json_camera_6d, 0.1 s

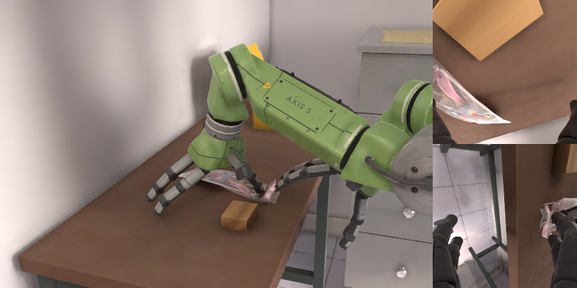R 177 115 830, -54 67 52, -74 -67 9, 126, tips 19 -74 146, 18 73 146, -18 74 147, -18 -74 147. L -19 98 839, -19 80 56, -86 14 -49, 126, tips 18 101 127, 18 -102 129, -18 -103 128, -18 100 130. Base. Camera 1175, -3 -94 -35
{"right": {"position": [0.177, 0.115, 0.830], "rotation": [-0.404, 0.335, -0.851, -0.741, -0.666, 0.089], "gripper": 0.126, "thumb": [0.019, -0.074, 0.146], "index": [0.018, 0.073, 0.146], "middle": [-0.018, 0.074, 0.147], "ring": [-0.018, -0.074, 0.147]}, "left": {"position": [-0.019, 0.098, 0.839], "rotation": [0.471, 0.580, -0.665, -0.861, 0.137, -0.489], "gripper": 0.126, "thumb": [0.018, 0.101, 0.127], "index": [0.018, -0.102, 0.129], "middle": [-0.018, -0.103, 0.128], "ring": [-0.018, 0.100, 0.130]}, "base": [0.000, 0.000, 0.000]}

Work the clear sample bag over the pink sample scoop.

{"right": {"position": [0.171, 0.127, 0.838], "rotation": [-0.375, 0.339, -0.863, -0.751, -0.657, 0.068], "gripper": 0.126, "thumb": [0.018, -0.074, 0.146], "index": [0.018, 0.074, 0.146], "middle": [-0.018, 0.074, 0.146], "ring": [-0.018, -0.074, 0.147]}, "left": {"position": [-0.019, 0.101, 0.840], "rotation": [0.465, 0.580, -0.669, -0.861, 0.122, -0.494], "gripper": 0.126, "thumb": [0.018, 0.102, 0.126], "index": [0.018, -0.100, 0.130], "middle": [-0.018, -0.103, 0.129], "ring": [-0.018, 0.102, 0.128]}, "base": [0.000, 0.000, 0.000]}
